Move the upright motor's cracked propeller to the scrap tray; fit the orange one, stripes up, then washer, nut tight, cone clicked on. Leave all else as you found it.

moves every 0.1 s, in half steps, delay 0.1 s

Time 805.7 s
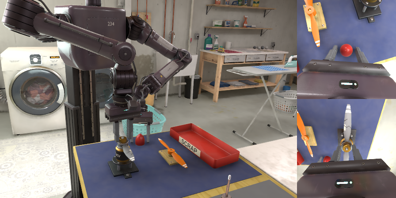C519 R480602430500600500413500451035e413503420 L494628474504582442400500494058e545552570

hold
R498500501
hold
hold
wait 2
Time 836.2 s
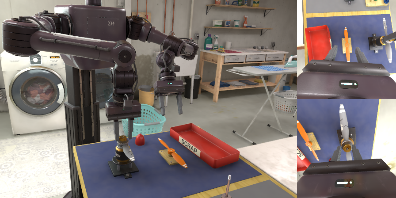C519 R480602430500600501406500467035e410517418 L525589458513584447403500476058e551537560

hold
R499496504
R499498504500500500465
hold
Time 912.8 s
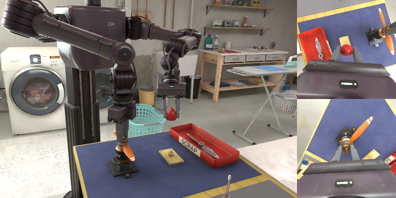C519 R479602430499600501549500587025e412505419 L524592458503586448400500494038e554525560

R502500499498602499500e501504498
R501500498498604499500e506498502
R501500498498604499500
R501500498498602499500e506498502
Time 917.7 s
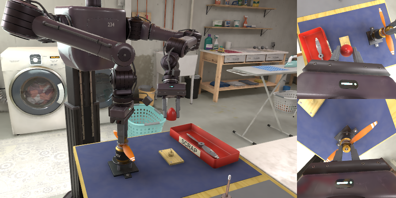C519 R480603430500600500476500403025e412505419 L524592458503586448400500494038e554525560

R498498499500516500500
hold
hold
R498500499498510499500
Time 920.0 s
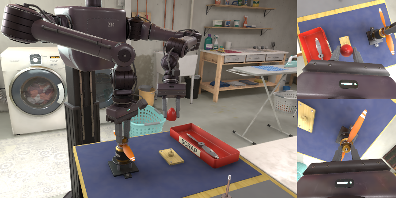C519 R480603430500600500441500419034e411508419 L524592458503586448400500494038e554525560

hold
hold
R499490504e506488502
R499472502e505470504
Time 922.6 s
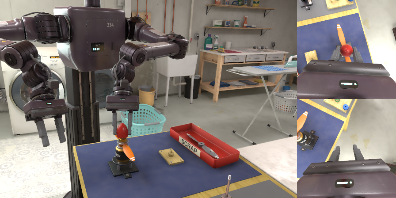C519 R433592401534583455438484423042e337519449 L480596428503586449400500494038e531530516

hold
L501498504
hold
hold
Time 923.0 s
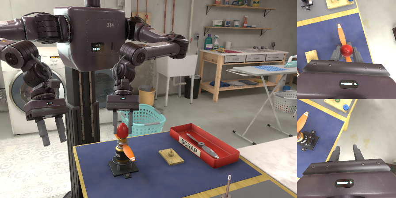C519 R434592402534583455438484423042e337519449 L480596429503586449400500494038e532530516

L499502502
L501508502
L501512502
L501514502
L499514504
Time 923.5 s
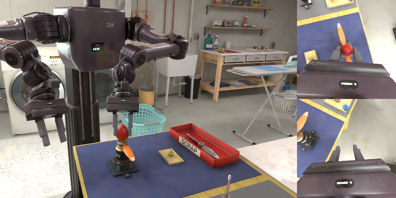C519 R434592402534583455438484423042e337519449 L480598429503586449400500494038e532531517

L499514504
L501514504
L501516504502500501500
L500522506
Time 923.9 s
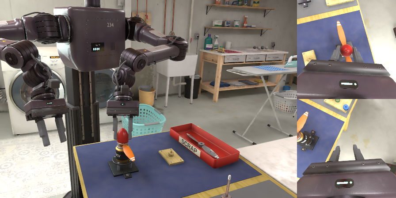C519 R434591402534583455438484423042e337519449 L480601429503586448400500494038e531532517

L500530506504500499500
L500536508506500500500
L500542508
L500544508
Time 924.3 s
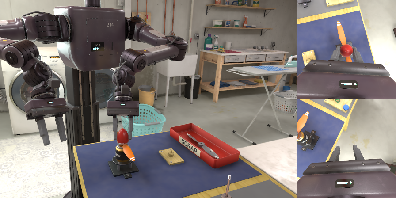C519 R433591402534583455438484423042e338519448 L480601429503585448400500493038e531533517

L500544508508502500500
hold
hold
hold
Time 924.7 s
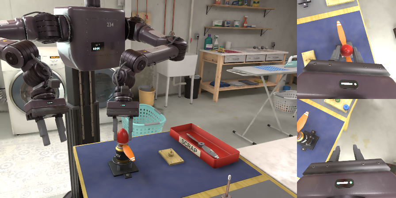C519 R434591402534583455438484423042e338519448 L480602429503585448400500494038e531533517

L500528506506500500500
L499514504502500501500
L499504504
L499494504
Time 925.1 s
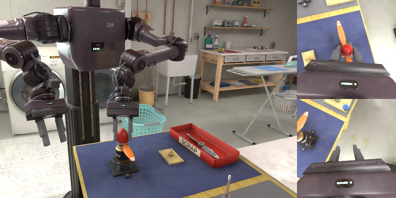C519 R434592402534583455438484423042e338519448 L480602429504585448400500493038e531533517

L499492504
hold
hold
hold
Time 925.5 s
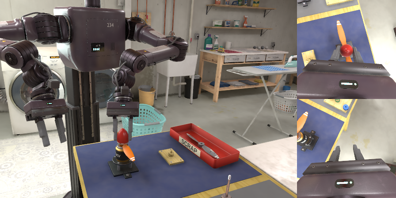C519 R434592401534583455438484423042e337519449 L480602429503586449400500493038e531533517

L499498504
hold
hold
hold
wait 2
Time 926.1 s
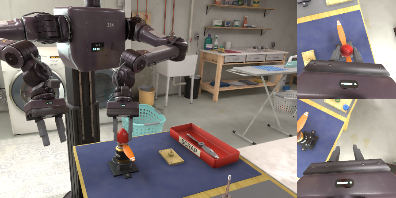C519 R434591402534583455438484423042e337519449 L480602429503586449400500493038e531533517

hold
hold
L499498502500500500522
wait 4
L501500504
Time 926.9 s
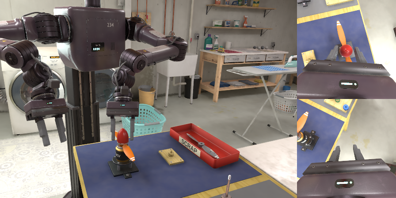C519 R434591402534583455438484423042e337519449 L480602428503586449400500493059e531533517

hold
L501484504
L501462504
L502438507
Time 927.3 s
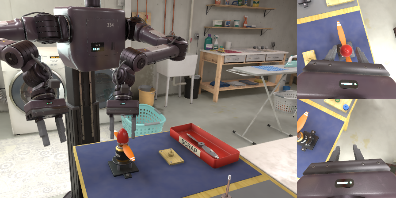C519 R434592402534583455438484423042e337519449 L480600429503586449400500493060e531532517

L506420514
L520430537500498500500
L539456566498494499500e543466540
L550476579498494499500e553460555
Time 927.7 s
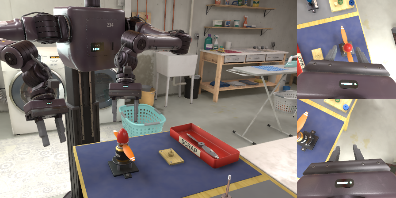C519 R433592402534583455438484423042e337519449 L483585434504586449400500492060e534526518

L548486577498494499500e548462558
L539492566498494499500e539468551
L530494553500496500500
L522496538500496500500
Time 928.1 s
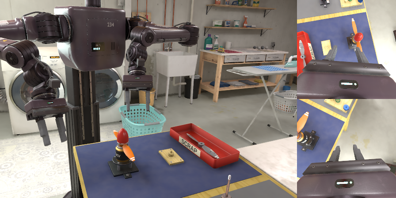C519 R434591402534583455438484423042e337519449 L493582450507585447401500488060e545518531

L515496527
L510498517
hold
L501498504
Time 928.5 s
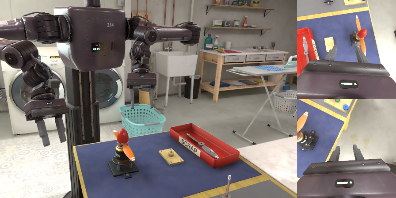C519 R434592402534583455438484423042e337519449 L496582454507585447401500486060e548517537

hold
hold
hold
hold
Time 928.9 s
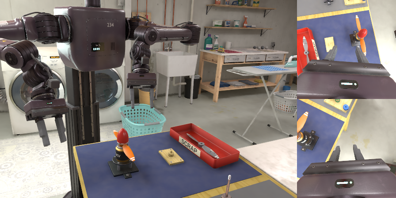C519 R434592402534583455438484423042e337519449 L496582454507585447401500486060e548517537

hold
hold
hold
hold
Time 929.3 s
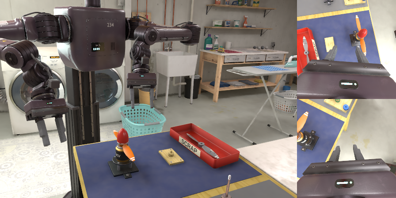C519 R434592402534583455438484423042e337519449 L496581454507585447401500486060e548517537

done
